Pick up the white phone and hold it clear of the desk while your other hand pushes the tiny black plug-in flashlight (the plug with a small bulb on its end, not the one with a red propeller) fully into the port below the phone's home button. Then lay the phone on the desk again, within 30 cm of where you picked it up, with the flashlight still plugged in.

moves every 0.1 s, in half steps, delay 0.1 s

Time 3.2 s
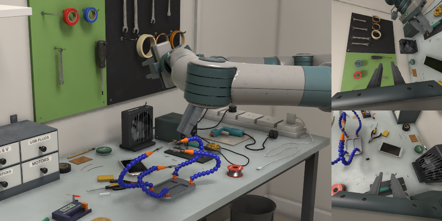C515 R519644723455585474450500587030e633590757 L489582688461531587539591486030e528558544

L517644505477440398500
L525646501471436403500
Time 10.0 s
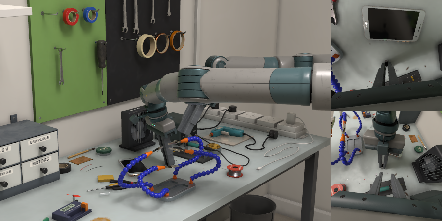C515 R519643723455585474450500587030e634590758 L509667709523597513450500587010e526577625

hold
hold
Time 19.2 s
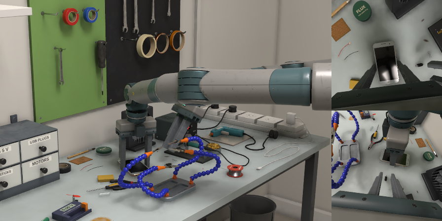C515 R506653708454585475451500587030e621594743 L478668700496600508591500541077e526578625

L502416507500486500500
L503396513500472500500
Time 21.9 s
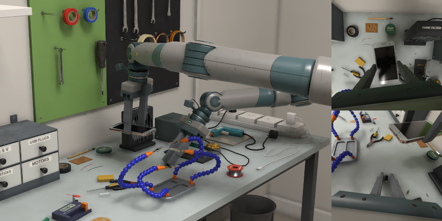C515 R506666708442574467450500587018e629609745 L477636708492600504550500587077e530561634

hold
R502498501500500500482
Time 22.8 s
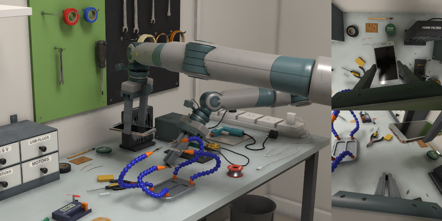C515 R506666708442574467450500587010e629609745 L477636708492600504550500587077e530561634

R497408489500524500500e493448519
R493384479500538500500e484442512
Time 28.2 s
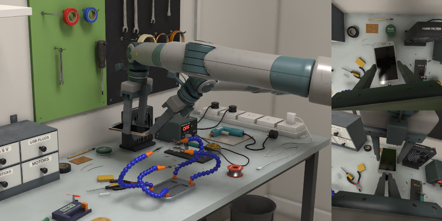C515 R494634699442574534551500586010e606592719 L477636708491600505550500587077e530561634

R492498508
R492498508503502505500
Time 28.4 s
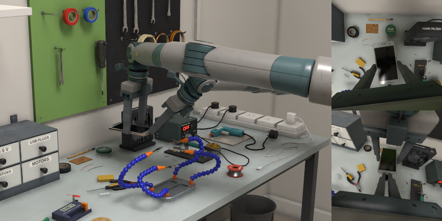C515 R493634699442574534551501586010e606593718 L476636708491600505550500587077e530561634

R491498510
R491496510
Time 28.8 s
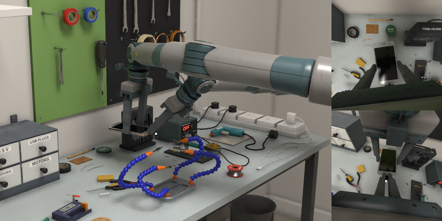C515 R492634699442573535552500586010e606592718 L476636708491599505550500587077e530561634

R496496507
R496496507503500505500
hold
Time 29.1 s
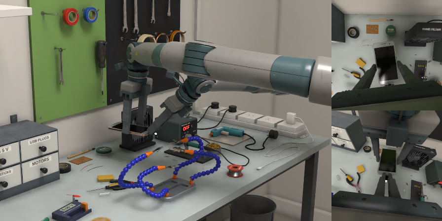C515 R492634699442573535552500586010e606592718 L476636708491599505550500587077e530561634

hold
R501496504501500502500
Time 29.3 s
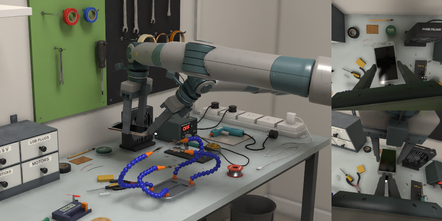C515 R492634699441573535551500586010e606593718 L476636708491599505550500587077e530561634

R506496502500500500500
R508496500
R511496499498500499520
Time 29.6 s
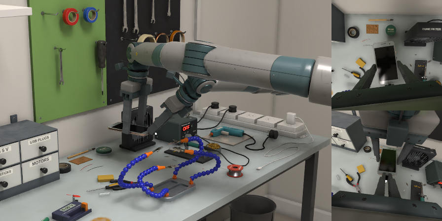C515 R492634699441573535551500586010e606593718 L476636708491599505550500587077e530561634

hold
R506498500
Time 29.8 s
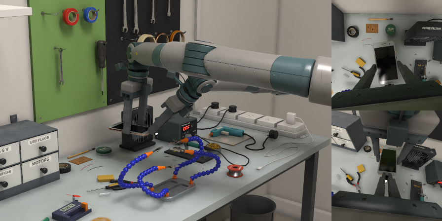C515 R493634699442574535551500586025e606593718 L477636708492600504550500587077e530561634

hold
R507498498
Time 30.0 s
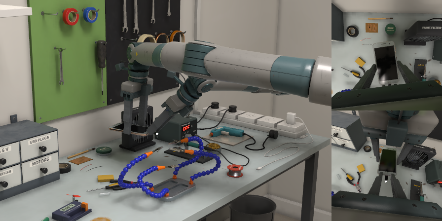C515 R493634699442574534551501586030e606593718 L477636708492600504550500587077e530562634

R519494491
R538488484e506500516
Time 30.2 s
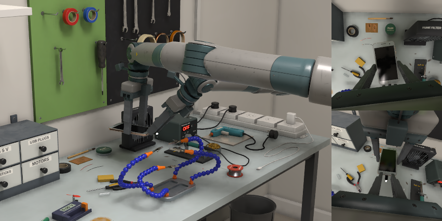C515 R493634699442574534551501586030e606593718 L477636708492600504550500587077e530562634

R560478477
R579468478 L505498497500502500500
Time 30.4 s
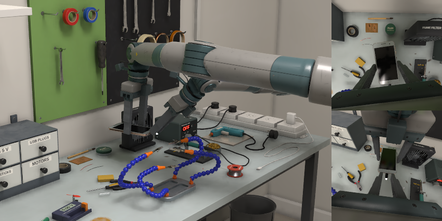C515 R497633697442574534551501586030e607593721 L477636708492600504550500587077e530562634

R594454491 L506510493502510501500
R600442505 L506524487502522501500
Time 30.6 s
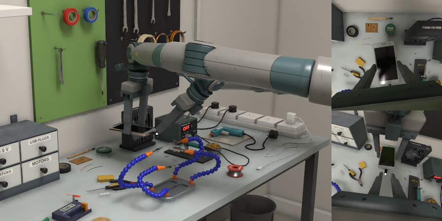C515 R502631696441573534551501586030e608593723 L477636708492600504551500586077e530562634

R600436515 L505546481502538501500
R592438520e531482561 L505562474500552500500
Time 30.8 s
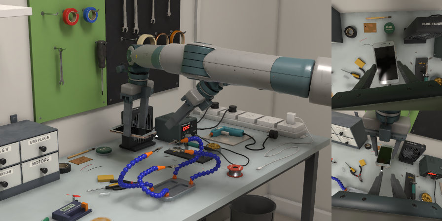C515 R510626696441573534551501586030e611593728 L478639707493600505556500583077e529562632

R576448517e522478546 L507576469500562500500
R556460514 L509582469500568500500
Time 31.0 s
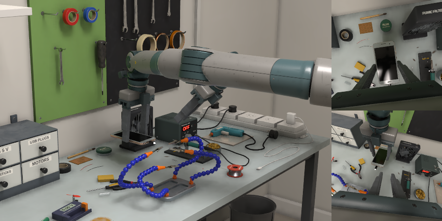C515 R517622697441573534551501586030e613592733 L478644705493600506568500574077e528565630

R535476508 L509586469502564501500e488550476
R519486505 L507584475502554501500
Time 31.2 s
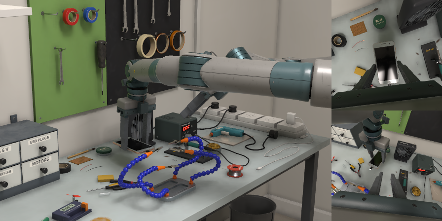C515 R522618698441573534551501586030e615590737 L478653702495600508583500556077e526570625

L505574481501538502500
L505562489499522502500
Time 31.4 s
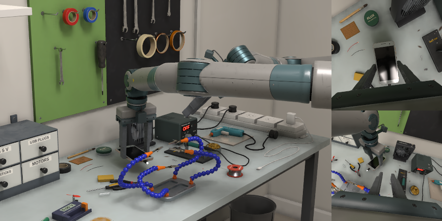C515 R522618699442574534551501586030e616590738 L478660700496600509589499545077e525574623

L504548495
L503536497500504500500
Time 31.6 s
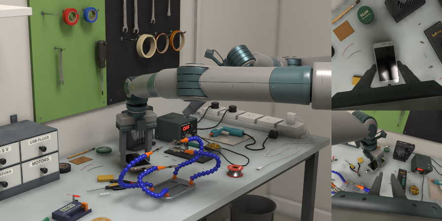C515 R523618699442574534551501586030e616590738 L478665700496600508591500541077e525577624

L504522499
hold
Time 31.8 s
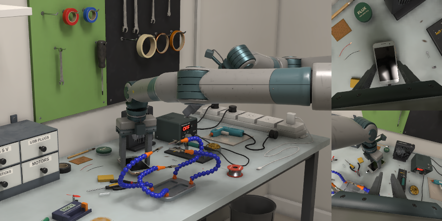C515 R523618699442574534551501586030e616590738 L478667700496600509591500541077e525578624

hold
hold
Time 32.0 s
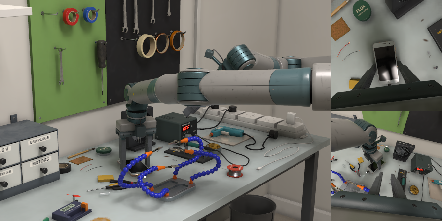C515 R523618699442574534551501586030e616590738 L478668700496600508591500541077e526579624

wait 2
L504498499500500500523
hold
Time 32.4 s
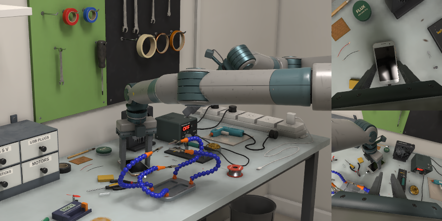C515 R523618699442574534551501586030e616590738 L478668700496600508591500541077e526579624

hold
hold
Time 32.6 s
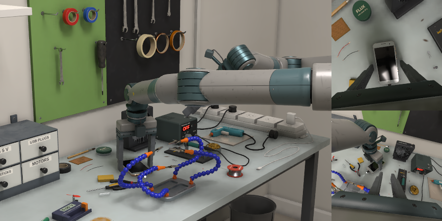C515 R523618699442574534551501586030e616590738 L478668700496600508591500541100e526579624

L502484501
L502462499
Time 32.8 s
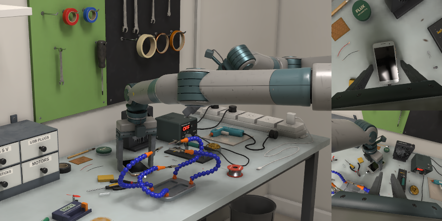C515 R523618699442574534551501586030e616590738 L479668700496600508591500541100e526579624

L505434497
Re500500500 L510408494e492448485
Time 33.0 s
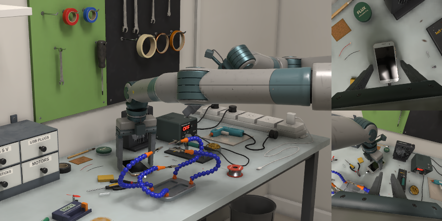C515 R523618699442574534551501586030e616590738 L478665700496600508591500541100e525578624

L518392488e491436474
L526382482e489430464
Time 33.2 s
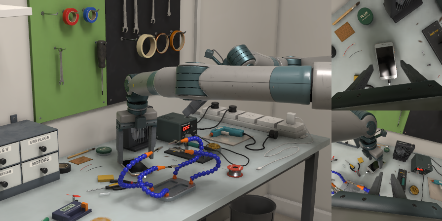C515 R523618699442574534551501586030e616589738 L479656699496600509591500541100e524571620

L528390481e492438462
L526410480e495446472
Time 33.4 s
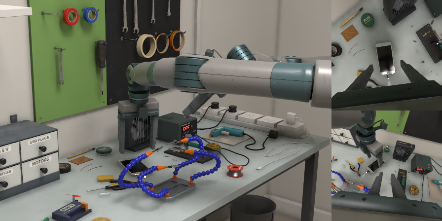C515 R523618699442574534551501586030e616589738 L481649698496600509591500541100e523568619

L520438487e499468483
L513466491e501482496
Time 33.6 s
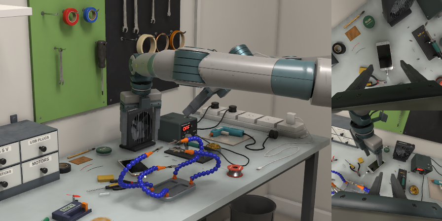C515 R523618699442574534551501586030e616590738 L483641696496600509591500541100e522561614

Le501500502
L504492499
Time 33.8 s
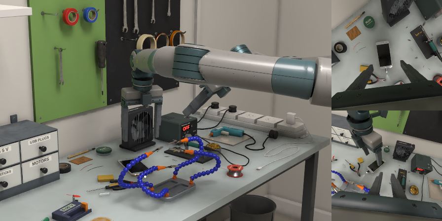C515 R523618699442574534551501586030e616589738 L483639696496600509591500541100e522560613

hold
hold
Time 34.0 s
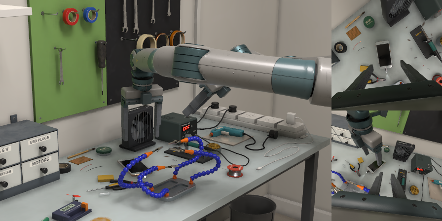C515 R523618699442574534551501586030e616589738 L483639696496600509591500541100e522560613

hold
hold
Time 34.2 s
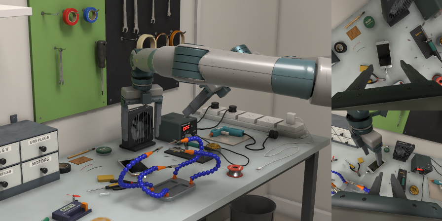C515 R523618699442574534551501586030e616589738 L483639696496600508591500541100e522560613

hold
hold
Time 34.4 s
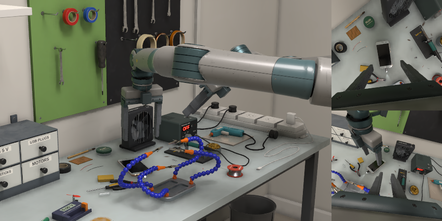C515 R523618699442574534551501586030e616589738 L483639696496600508591500541100e522560613

hold
hold
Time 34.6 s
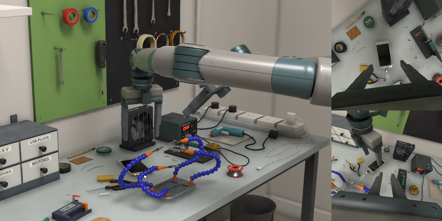C515 R523618699442574534551501586030e616589738 L483639696496600508591500541100e522560613

hold
hold
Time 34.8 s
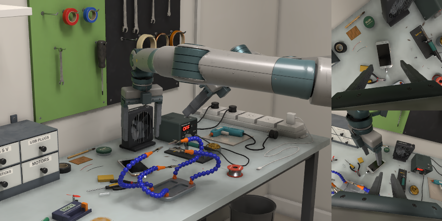C515 R523618699442574534551501586030e616589738 L483639696496600508591500541100e522560613

done
